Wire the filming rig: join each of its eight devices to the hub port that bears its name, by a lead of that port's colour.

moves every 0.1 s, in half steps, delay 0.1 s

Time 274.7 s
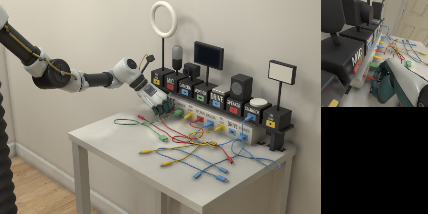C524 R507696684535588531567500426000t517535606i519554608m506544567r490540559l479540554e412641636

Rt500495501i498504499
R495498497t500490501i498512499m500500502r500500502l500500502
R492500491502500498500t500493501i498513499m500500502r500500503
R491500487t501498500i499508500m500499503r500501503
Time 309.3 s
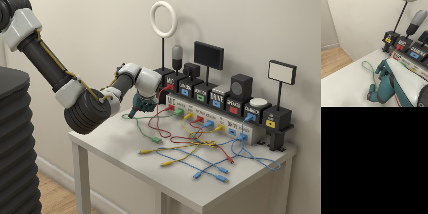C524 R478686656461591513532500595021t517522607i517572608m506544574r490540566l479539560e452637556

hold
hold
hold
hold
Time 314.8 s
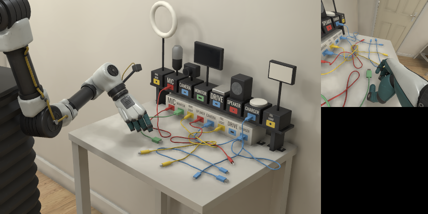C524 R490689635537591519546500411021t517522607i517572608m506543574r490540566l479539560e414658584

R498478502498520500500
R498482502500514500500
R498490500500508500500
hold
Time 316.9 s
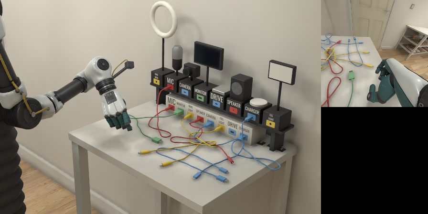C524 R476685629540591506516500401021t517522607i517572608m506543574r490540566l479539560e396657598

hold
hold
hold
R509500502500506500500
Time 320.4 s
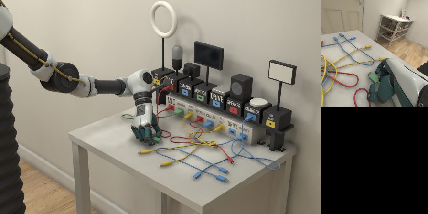C524 R498701632539591488469500405019t517523606i517570607m506543574r490540566l479539560e422639622

Ri501496501
Ri500496501
Rt499497501i500496501
Ri500495500
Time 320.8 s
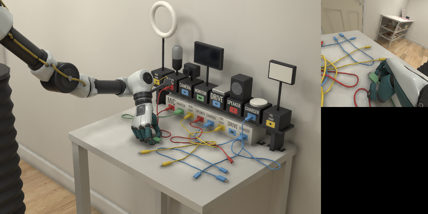C524 R498701632539591487469500405013t518526606i518565608m506543574r490540566l479539560e422639623

hold
Ri500495500m500501500
Ri500495500
Rt499500500i500499500
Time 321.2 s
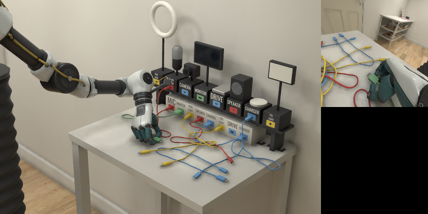C524 R498701632539591487468500405013t518524606i518561608m506543574r490540566l479539560e422639622

Rt500510497i501492495m500500499r500500498l500500499
Rt501520493i503484490m500500497r500500497l500500497
Rt502527488i505478484
R496496499m500500497r500500497l500500497
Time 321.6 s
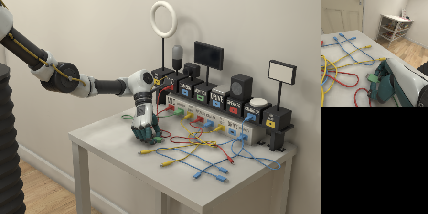C524 R498701632539591488469500405009t518528606i519560607m506544572r490540564l479539558e422639623

R495486497t503525487i504476484m500500497r500500497l501500498
R497472496500496500500t503525486i505475483m500500497l501500498
R500456498500490498500t502521488i504478486m500500497r500500497l500501498
R503448504500484498500t501517490i504481488m500500497l500500498
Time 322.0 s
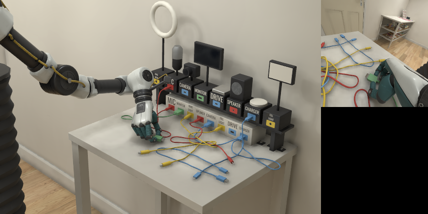C524 R498698632539591488470500404008t518529608i518560609m506544569r490540561l479539555e421640621

R508448509498476498500t500512493i503485491m500500497r500501497l500500498
R515452515499472496500t500511494i502486492m500500497r500501497l500501498
R520456518499470496500m500500497l500501498
R524458519499468496500
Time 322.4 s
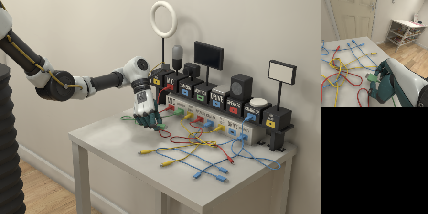C524 R501688635542591495488500401008t518529608i518561609m506544565r490541558l479540552e419643617

R524460519499468496500t500511493m500501498r499501499l500501499
R522462520499468496500
R522466520501468496500
R523474522501468496500r500502499
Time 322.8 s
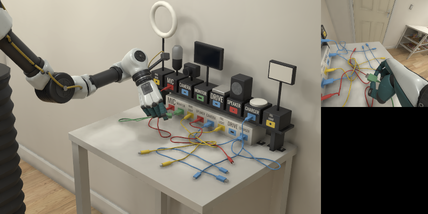C524 R507680639544590505512500401008t518529608i518561609m506545563r490542556l478541551e419644615

R525480521502466498500
R525486521502466498500
R524490519501468496500
R525494521501468496500
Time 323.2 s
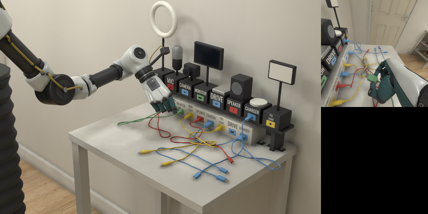C524 R513677645543589517536500407008t518529608i518561609m506545563r490543556l478542551e420645612

R523494522502468498500
R525494521502468498500
R525494521503468495500
R527496523503470495500
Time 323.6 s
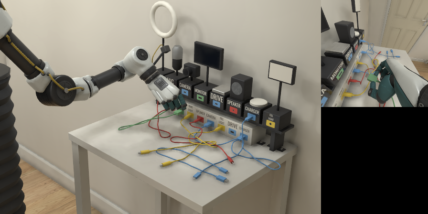C524 R519677650540588527557500418008t518529608i518561609m506545563r490543556l478542551e421645609

R528496527504472497500t499512493i503485491
R533496530502480498500
R534498534500490500500t500514491i504482488
R532498534500496500500t500512493i502485490
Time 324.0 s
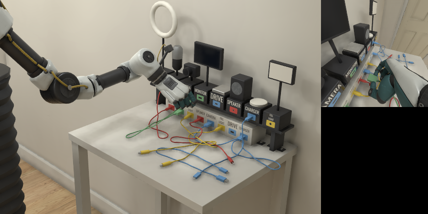C524 R526677656536587535570500429008t517530608i519561609m506545563r490543556l478542551e424643609

R524496530t501514491i503482488
R516496519t501514492i503483489
Rt501509494i500486491
R498496500
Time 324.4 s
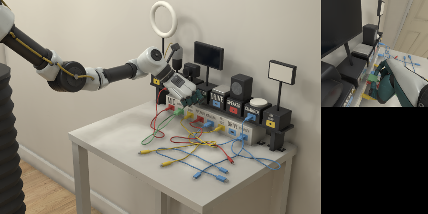C524 R531677662535587535571500430008t517530607i518561609m506545563r490543556l478542551e428636618

hold
Rt501509495
hold
hold
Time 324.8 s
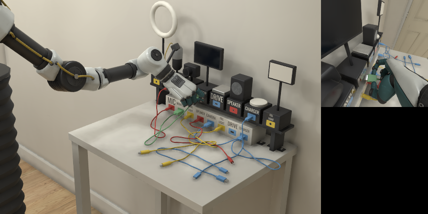C524 R531677662535587535571500430007t516531607i526560609m506545563r490543556l478542551e428636618

Rt504509494
hold
R498496498500502500500
R498496498501506504500
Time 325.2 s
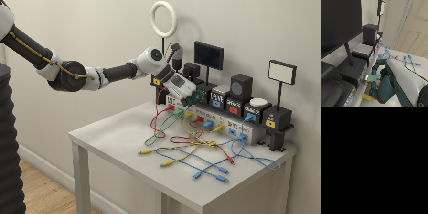C524 R531677662535587535571500429007t516531607i526560609m506545563r490543556l478542551e428636618

R498496500501508506500t504509494i495485490
R496496501500510508500
R498494502500510508500
R498496500500510508500t503509494i501485491
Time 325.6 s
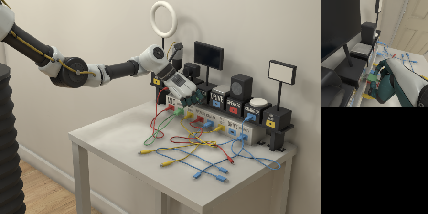C524 R531678662533588533566504425008t519530608i519561609m506545563r490543556l478542551e429634621

R498496500500510508500
R498496500500510510500
R498496500502510508500
R498496500502510508500i495484490
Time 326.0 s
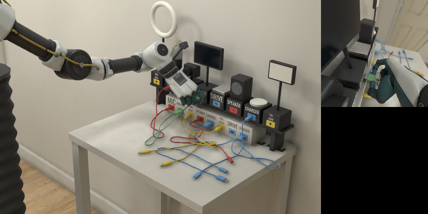C524 R531678662529590531560508420008t520530607i526561609m506545563r490543556l478542551e431629625

R498496500502510508500
R498494500501508506500
R498494502501506504500
R501494504
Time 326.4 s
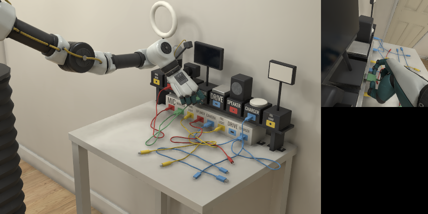C524 R531678662527591531554512417008t519530607i525561609m506545563r490543556l478542551e434624629

R503492505t503512494i496483488
R504490509t504515492i497480486
R504488509t505517490i499479484
Rt505520488i503477483
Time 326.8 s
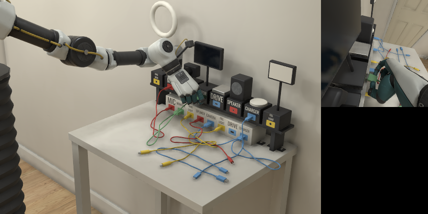C524 R532677663527592530553512416008t520530608i519561609m506545563r490543556l478542551e435620631

R502492502t503523486i505476483
Rt502524485i506476482
hold
R502494500
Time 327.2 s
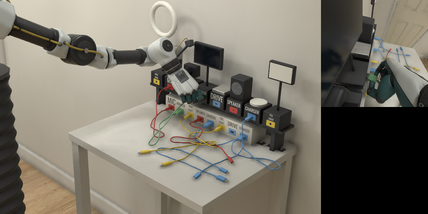C524 R532677664527592530554512416008t522530608i518560608m506545563r490543556l478542551e435619632

R495494497t501524485
R491494494
hold
Rt500520488i505479485m500501499l500501499
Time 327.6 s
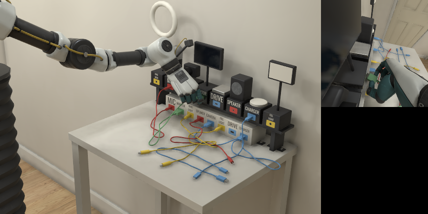C524 R531677663527591530554512416008t522530608i518560608m506545563r490543556l478542551e434622630

Rt499515491i504482489m500501498r500501498
Rt498511494i503486492
R496496499t498510494i503487492m501500500r500500499
Rm500500501r500500501
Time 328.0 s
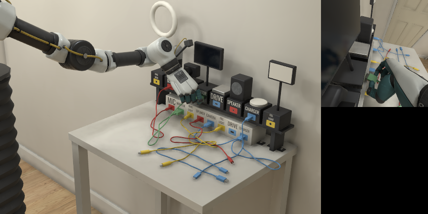C524 R531677663527591530554512416009t522530608i519560608m506546561r490544554l478543550e434623630

hold
R495496497
hold
hold
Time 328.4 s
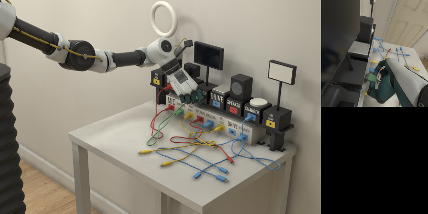C524 R531677663527591530554512417008t520530607i520561609m506546562r490544555l478543550e434623630

hold
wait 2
R496494499497496496500
R496494499496492493500
R496498499496490493500
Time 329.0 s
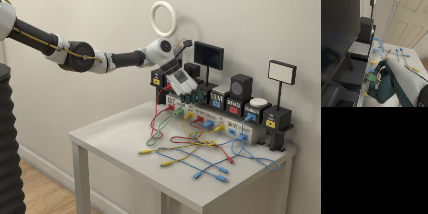C524 R531677663528591530555510417008t520530607i520561609m506546562r490544555l478543550e433624629

R498496498496490493500
R498496498496488491500
R497496496496488491500
R497498496496490491500
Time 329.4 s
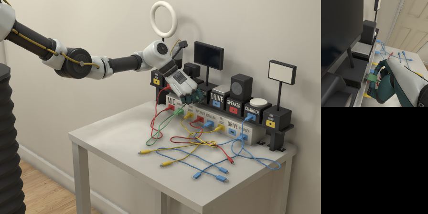C524 R531677663531591529562504422008t520530607i520561609m506546562r490544555l478543550e431628626

R498496498496490491500
R498496498496490491500
R498496498498490492500
R500496500499494494500
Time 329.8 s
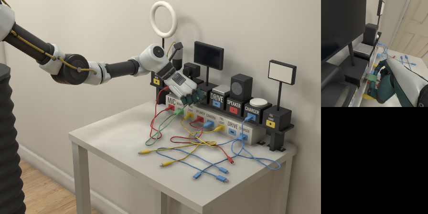C524 R531677662534589529568498427008t520530607i520561609m506546562r490544555l478543550e429632623

R503496504t499510495i500485491m500499501l500499501
R504492507
R502490508
Rt502513493i496483489
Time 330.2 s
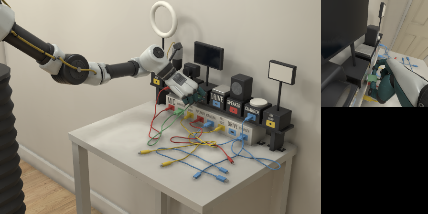C524 R532677663535589529569496428008t517530608i526560609m506545563r490544556l478542551e429632623

Rt505516491i496482487l501500500
R498494502500498500500t506518489i497480485
hold
R498496500i505480486
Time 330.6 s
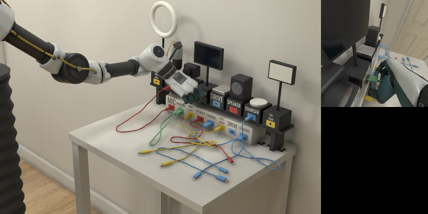C524 R532677663535589529570496429008t520530608i518560608m506545563r490544556l478542551e430632624

Rt502521487i505478484
Rt502523485i506476482
Rt501524485i506475481
hold
R498496500
